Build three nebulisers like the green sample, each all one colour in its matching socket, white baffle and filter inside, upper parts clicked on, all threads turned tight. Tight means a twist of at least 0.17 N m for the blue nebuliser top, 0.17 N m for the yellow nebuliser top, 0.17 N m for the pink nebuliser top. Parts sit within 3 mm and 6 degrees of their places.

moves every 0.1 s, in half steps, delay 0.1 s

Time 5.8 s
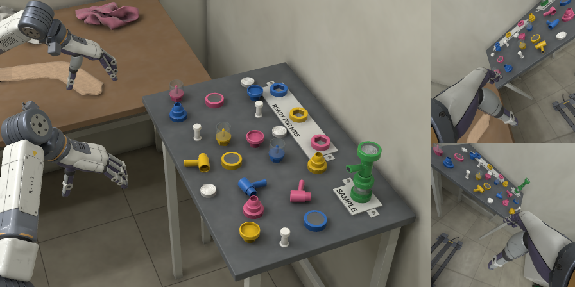C541 R434743497500600500592500538096t515488623i521606624m504606625r487607622l472604602e409730412 L417747596500600500408500462096t515512623i521394624m504394625r487393622l472396602e332743619

hold
R500498500 L500498500
R500492500e500492500 L500492500e500492500
R500482500e500482500 L500482500e500482500
R500472500e500470500 L500472500e500472500
R500464500e500462500 L500464500e500464500
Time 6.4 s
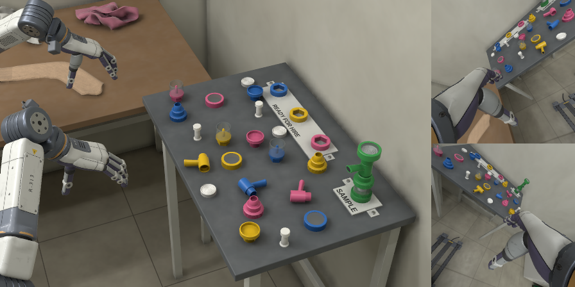C541 R434740497500600500592500538096t515488623i521606624m504606625r487607622l472604602e409727412 L417744596500600500408500462096t515512623i521394624m504394625r487393622l472396602e332740619

R500456500e500456500 L500456500e500456500
R500448500e501452503 L500448500e501452498
R500444500e500450504 L500444500e502448497
R500446500e499452502 L500446500e502450497
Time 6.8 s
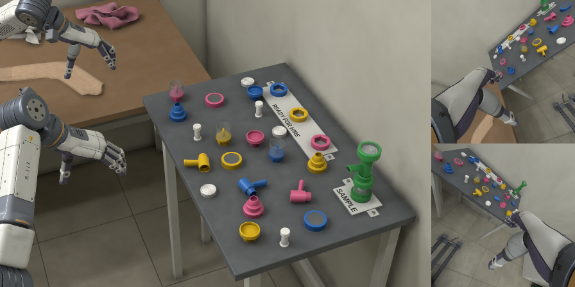C541 R434731497500600500592500538096t515488623i521606624m504606625r487607622l472604602e409718413 L417735596500600500408500462096t515512623i521394624m504394625r487393622l472396602e333730619

R498452499e499454502 L500452500e501454498
R500458500e500458500 L500458500e500458500
R500460500e500458500 L500458500e500458500
R500460500e500458500 L500460500e499458502
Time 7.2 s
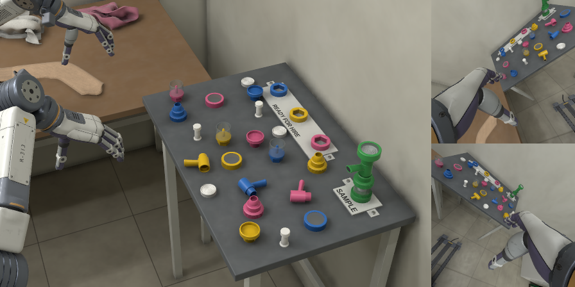C541 R434722497500600500592500538096t515488623i521606624m504606625r487607622l472604602e409711413 L417726596500600500408500462096t515512623i521394624m504394625r487393622l472396602e333724619

R500458500e501458498 L500460500e499458502
R500456500e500456500 L500458500e499456502
R500458500e500456500 L500456500e500456500
R500454500e500456500 L500454500e500454500
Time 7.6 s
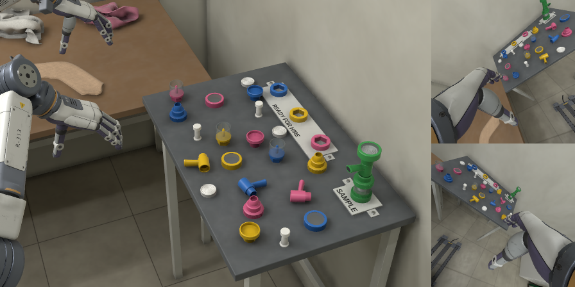C541 R434713497500600500592500538096t515488623i521606624m504606625r487607622l472604602e409700413 L417717596500600500408500462096t515512623i521394624m504394625r487393622l472396602e333713619

R500456500e500456500 L500456500e500456500
R500456500e500454500 L500456500e500456500
R500456500e500454500 L500454500e500456500
R500456500e500456500 L500456500e500456500
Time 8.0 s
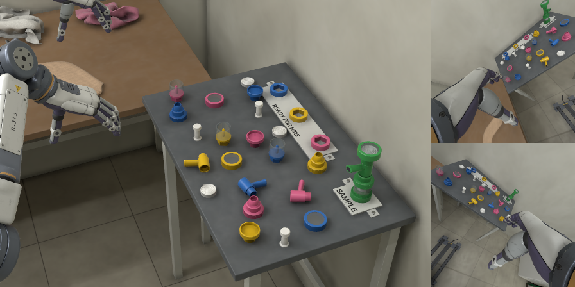C541 R434704497500600500592500538096t515488623i521606624m504606625r487607622l472604602e409691413 L417708596500600500408500462096t515512623i521394624m504394625r487393622l472396602e333704619

R500458500e500456500 L500458500e500456500
R500456500e500456500 L500458500e500456500
R500454500e500454500 L500454500e500456500
R500454500e500454500 L500454500e500454500
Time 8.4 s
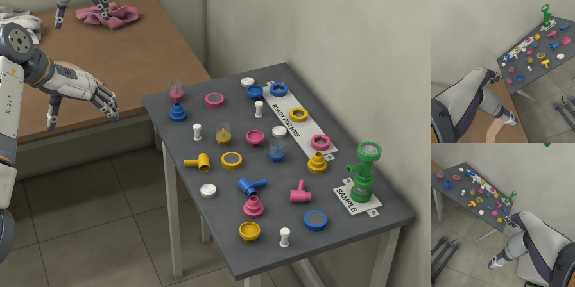C541 R434695497500600500592500538096t515488623i521606624m504606625r487607622l472604602e409682413 L417699596500600500408500462096t515512623i521394624m504394625r487393622l472396602e333695619

R500456500e500454500 L500454500e500454500
R500454500e500454500 L500454500e500454500
R500454500e500456500 L500454500e500454500
R500454500e500456500 L500454500e500456500
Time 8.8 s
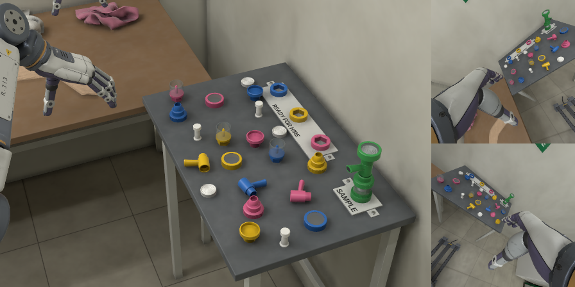C541 R434686497500600500592500538096t515488623i521606624m504606625r487607622l472604602e409673413 L417690596500600500408500462096t515512623i521394624m504394625r487393622l472396602e333686619

R500458500e500456500 L500458500e499458502
R500456500e500456500 L500458500e499456502
R500456500e501456498 L500456500e499456502
R500462500e501456498 L500460500e498456503
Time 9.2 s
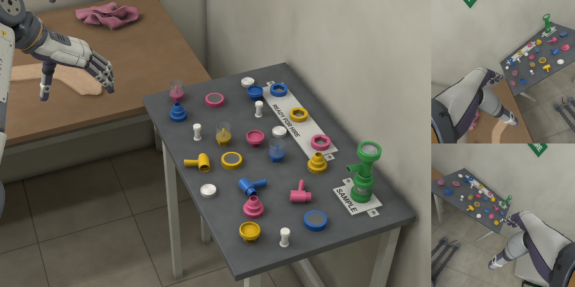C541 R434679497500600500592500538096t515488623i521606624m504606625r487607622l472604602e409667413 L417682596500600500408500462096t515512623i521394624m504394625r487393622l472396602e333680619

R500472500e500464496 L500470500e497464505
R500480500e499476497 L500480500e498476503
Re500488500 Le499488502
hold
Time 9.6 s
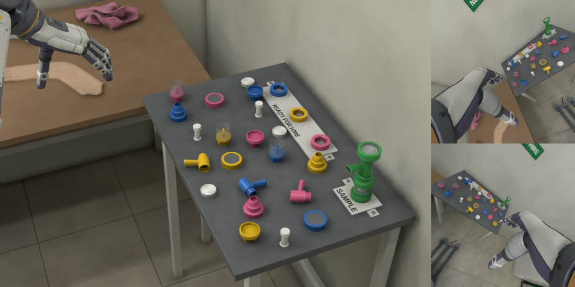C541 R434672497500600500592500538096t515488623i521606624m504606625r487607622l472604602e409659412 L417676596500600500408500462096t515512623i521394624m504394625r487393622l472396602e332672619

hold
hold
hold
hold
R500498500 B503500498
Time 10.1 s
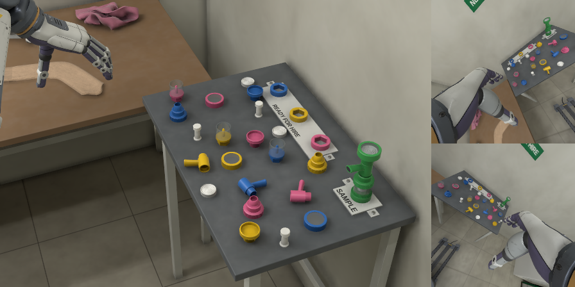C541 R434672497500600500592500538096t515488623i521606624m504606625r487607622l472604602e409659412 L417676596500600500408500462096t515512623i521394624m504394625r487393622l472396602e332672619

B510500492
B520500485
B529500479
B538501473
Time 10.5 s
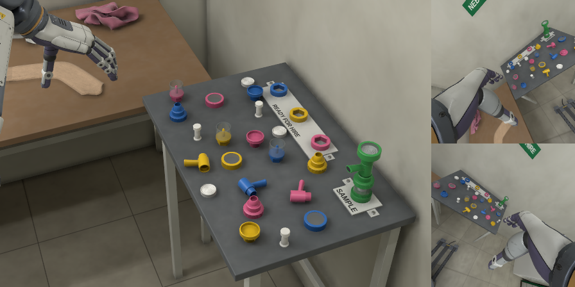C541 R440671495500600500594499535096t515488623i521606624m504606625r487607622l472604602e413659411 L427675594500600500406500466096t515512623i521394624m504394625r487393622l472396602e344672621

B546502467
B553503462
B558505458
B562508455
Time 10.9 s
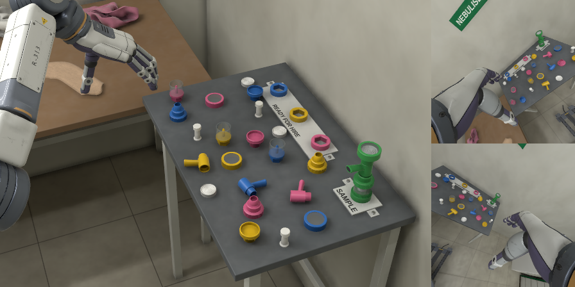C541 R461672489500600500597500524096t515488623i521606624m504606625r487607622l472604602e424659408 L459676589500600500403500476096t515512623i521394624m504394625r487393622l472396602e379672625

B566510451
B567512451
B566516451
B565518452
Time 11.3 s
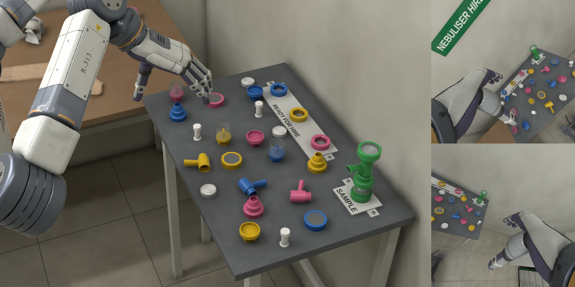C541 R486672481500600500600500509096t515488623i521606624m504606625r487607622l472604602e437659407 L499676580500600500400500491096t515512623i521394624m504394625r487393622l472396602e424672628

B563519453
B558520456
B551520459
B544519464
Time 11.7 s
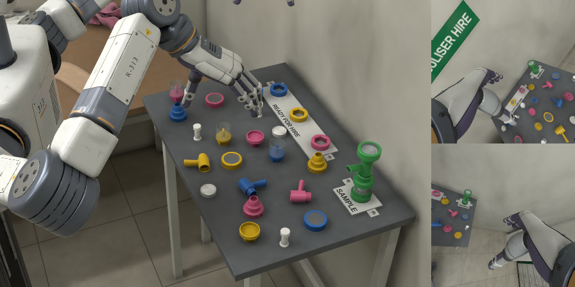C541 R504672475500600500600500497096t515488623i521606624m504606625r487607622l472604602e445659407 L529676572500600500400500503096t515512623i521394624m504394625r487393622l472396602e456672628

B537517470
B530515476
B522511482
B513507489
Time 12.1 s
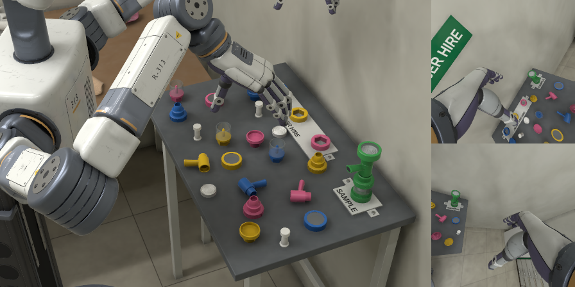C541 R516672471500600500599500488096t515488623i521606624m504606625r487607622l472604602e452659409 L549676566500600500401500512096t515512623i521394624m504394625r487393622l472396602e487672627

hold
hold
hold
hold
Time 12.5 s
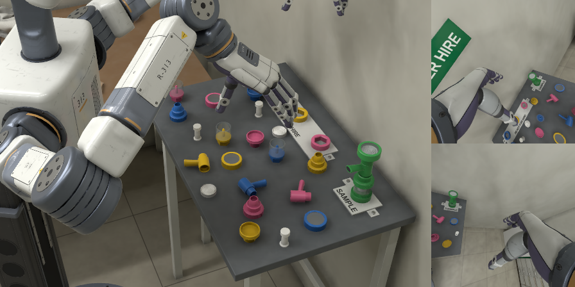C541 R516672471500600500599500487096t515488623i521606624m504606625r487607622l472604602e452659409 L550676565500600500401500513096t515512623i521394624m504394625r487393622l472396602e489672627

hold
hold
hold
hold
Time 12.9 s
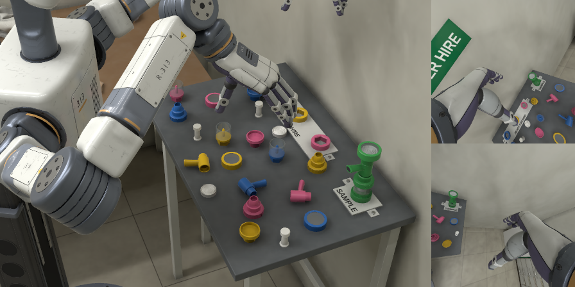C541 R516672471500600500599500487096t515488623i521606624m504606625r487607622l472604602e452659409 L551676565500600500401500513096t515512623i521394624m504394625r487393622l472396602e489672627

hold
hold
hold
E502502
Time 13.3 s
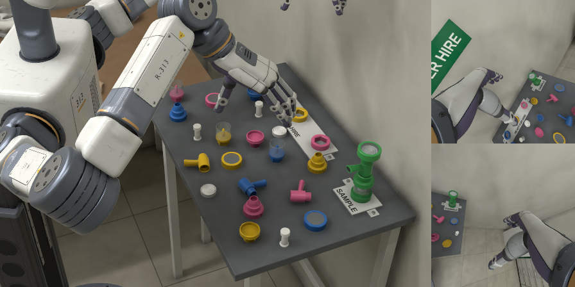C541 R516672471500600500599500487096t515488623i521606624m504606625r487607622l472604602e452659409 L550676565500600500401500513096t515512623i521394624m504394625r487393622l472396602e489672627

E515519
E537548
E562581
E580604
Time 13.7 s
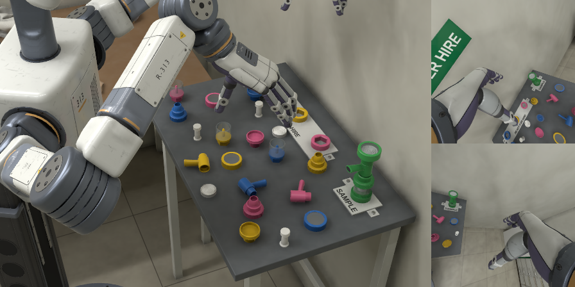C541 R516672471500600500599500487096t515488623i521606624m504606625r487607622l472604602e452659409 L550676565500600500401500513096t515512623i521394624m504394625r487393622l472396602e489672627

E583607
E570590
E545558
hold
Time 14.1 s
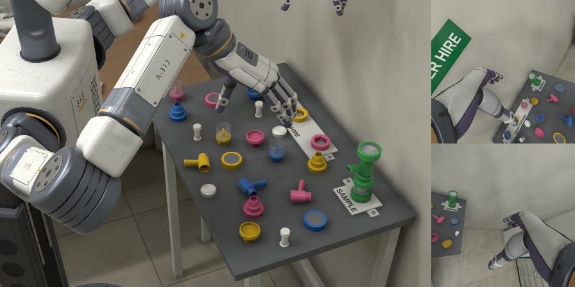C541 R516672471500600500599500487096t515488623i521606624m504606625r487607622l472604602e452659409 L550676565500600500401500513096t515512623i521394624m504394625r487393622l472396602e489672627

hold
hold
hold
hold
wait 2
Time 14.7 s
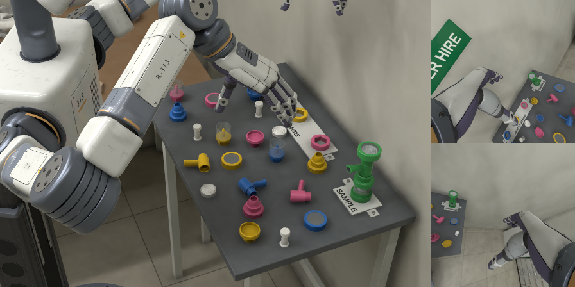C541 R516672471500600500599500487096t515488623i521606624m504606625r487607622l472604602e452659409 L550676565500600500401500513096t515512623i521394624m504394625r487393622l472396602e489672627

Lr500502500
Li501500500m501500500r500520501l501508504
Li502500500r501551487l503537506
Li502500500m502500500r502562458l507561486
Lr502542447l506554460
Lr502516462l505527456
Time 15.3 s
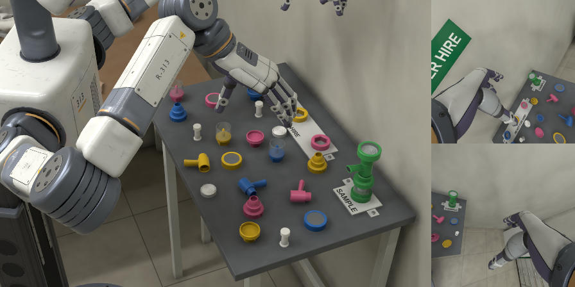C541 R516672471500600500599500487096t515488623i521606624m504606625r487607622l472604602e452659409 L550676565500600500401500513096t515512623i523395624m506394625r489455595l476448600e489672627

Ll501504474
Lr500500498l500500491
R498502499 L500498500t500495501i501507501m500506500r500499496l500499494
R493510492 L500488500t500488501i501515501m500512500
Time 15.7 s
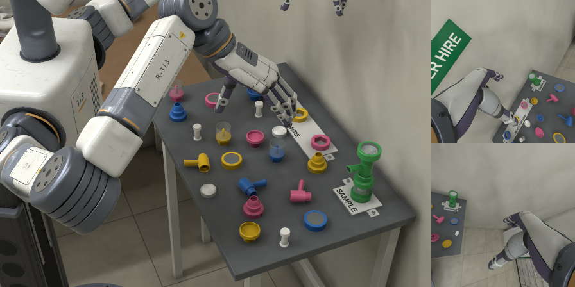C541 R516672471500600500599500487096t515488623i521606624m504606625r487607622l472604602e452659409 L550676565500600500401500513096t515512623i523394624m506394625r490461570l479461564e489672627

R486522480 L497482501t500487501i500514501m500512500
R473542462 L494500503t500487500i500511500m500512500
R460560445 L488532505t500489500i500504500m500511500
R452572435 L485572510t500494500i500504500m500505500
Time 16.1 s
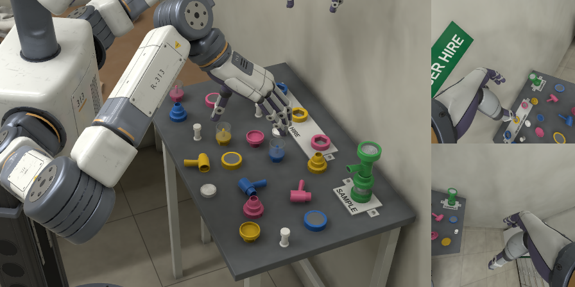C541 R513676467500600500599500487096t515488623i521606624m504606625r487607622l472604602e449662405 L550674565500600500401500513074t515498624i524410626m506407625r490460566l479461559e488671627

R447578431 L481598512500502500500t500496500i500504500m500505500
R446580430 L479616516t500486499i499507500m500506499r500500499l500500499e476558553
R446580430 L479618516t500499500i500502500m500502500r499500500l500501500e474556550
R447582428 L478620515500502500500r500500501e472554544
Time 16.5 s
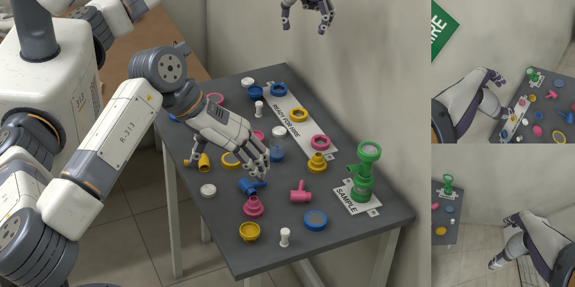C541 R502693452500600500599500487096t515488623i521606624m504606625r487607622l472604602e432679390 L546694568500600500401500514053t515486624i523417626m506417625r490460565l479461559e484683638

R447582428 L479620513r500500501l500500501e469550542
R449578432 L481618512500502500500
R452570438 L483622513499502502500
R464552454 L484620512
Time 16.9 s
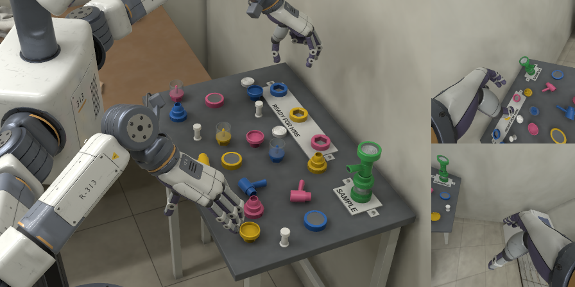C541 R492709438500600500599500487096t515488623i521606624m504606625r487607622l472604602e411693385 L542718570500600500401500515060t515491624i524416626m506416625r490460566l478461560e478694646

R477534471 L485622510500502500500
R489516487 L488622509
R498506496 L488622509500502500500e480534514
L489622507
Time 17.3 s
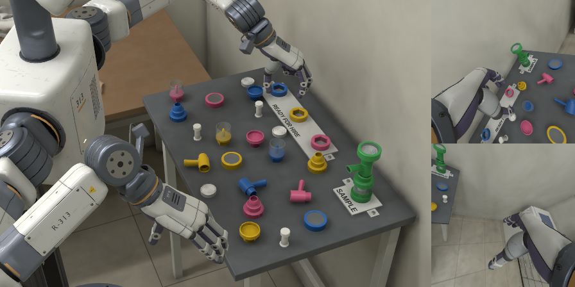C541 R487715433500600500599500487096t515488623i521606624m504606625r487607622l472604602e405697385 L539742572500600500401500516060t515491624i524416626m506416625r490460566l478461560e474702649

L492622507500502500500
L494616503
L496604502500502500500
L499580502
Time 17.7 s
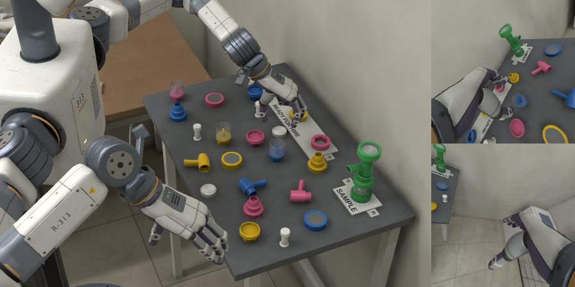C541 R487715433500600500599500487096t515488623i521606624m504606625r487607622l472604602e405697385 L538766573500600500401500517060t515491624i524416626m506416625r490460566l478461560e472710650

L500552500
L500524500
L500508500
hold
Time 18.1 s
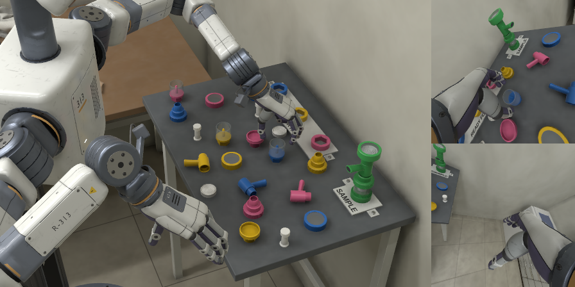C541 R487715433500600500599500487096t515488623i521606624m504606625r487607622l472604602e405697384 L538775573500600500402500518060t515491624i524416626m506416625r490460566l478461560e472712650

hold
hold
L498516499t500494500i500504500m500505500
L497530498
L496540500i500505500m500505500
